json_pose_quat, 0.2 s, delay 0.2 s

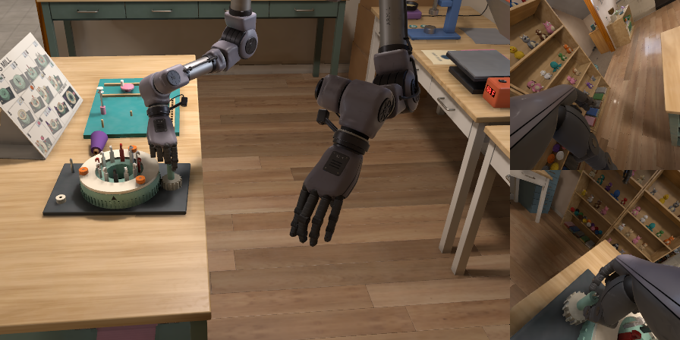R 391 -185 89, 3 3 -100, 57 82 4, 15, tips 15 25 124, 22 67 125, 5 44 70, -11 41 62, -27 38 57. L 592 424 327, 0 0 -100, -100 0 0, 96, tips 15 12 123, 26 -105 124, 5 -106 125, -16 -106 122, -40 -102 103. Base. Camera 1295 816 947, -66 -51 -55, -62 78 3
{"right": {"position": [0.391, -0.185, 0.089], "rotation": [0.010, 0.300, 0.954, 0.018], "gripper": 0.015, "thumb": [0.015, 0.025, 0.124], "index": [0.022, 0.067, 0.125], "middle": [0.005, 0.044, 0.070], "ring": [-0.011, 0.041, 0.062], "little": [-0.027, 0.038, 0.057]}, "left": {"position": [0.592, 0.424, 0.327], "rotation": [0.000, -0.707, 0.707, 0.000], "gripper": 0.096, "thumb": [0.015, 0.012, 0.123], "index": [0.026, -0.105, 0.124], "middle": [0.005, -0.106, 0.125], "ring": [-0.016, -0.106, 0.122], "little": [-0.040, -0.102, 0.103]}, "base": [0.000, 0.000, 0.000]}

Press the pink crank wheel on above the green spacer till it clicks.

{"right": {"position": [0.386, -0.193, 0.139], "rotation": [0.011, 0.313, 0.950, 0.018], "gripper": 0.016, "middle": [0.005, 0.044, 0.073], "ring": [-0.012, 0.040, 0.065], "little": [-0.027, 0.037, 0.059]}}
